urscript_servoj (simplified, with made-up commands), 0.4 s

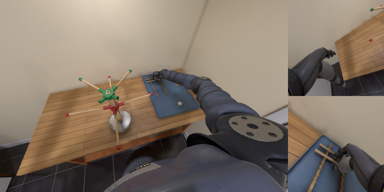R joints 59 40 -80 46 53 -24 36, 717 -422 27, 16 -2 -99, 97 -16 16, 10, tips 15 35 125, 22 61 125, 5 60 125, -10 40 66, -22 39 60. L joints 75 106 -51 127 93 -73 26, 380 419 394, 0 0 -100, -100 0 0, 96, tips 15 12 123, 21 -106 124, 4 -106 125, -13 -107 122, -28 -104 102. Torso joints 762. Base. Camera 119 -32 667, 56 -26 -78, -42 -91 0
right: servoj([1.0323, 0.7054, -1.3963, 0.8049, 0.9210, -0.4147, 0.6302])
right: rq_move(228)
right: set_thumb([0.015, 0.035, 0.125])
right: set_index([0.022, 0.061, 0.125])
right: set_middle([0.005, 0.060, 0.125])
right: set_ring([-0.010, 0.040, 0.066])
right: set_little([-0.022, 0.039, 0.060])
left: servoj([1.3030, 1.8437, -0.8825, 2.2250, 1.6200, -1.2783, 0.4558])
left: rq_move(0)
left: set_thumb([0.015, 0.012, 0.123])
left: set_index([0.021, -0.106, 0.124])
left: set_middle([0.004, -0.106, 0.125])
left: set_ring([-0.013, -0.107, 0.122])
left: set_little([-0.028, -0.104, 0.102])
set_torso([0.762])
set_base([0.000, 0.000, 0.0000])

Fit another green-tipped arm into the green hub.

right: servoj([1.0327, 0.7050, -1.3965, 0.8040, 0.9218, -0.4146, 0.6294])
right: rq_move(255)
right: set_thumb([0.016, 0.045, 0.124])
right: set_index([0.021, 0.055, 0.125])
right: set_middle([0.003, 0.054, 0.124])
right: set_little([-0.021, 0.039, 0.059])
set_base([0.000, 0.000, -0.0001])
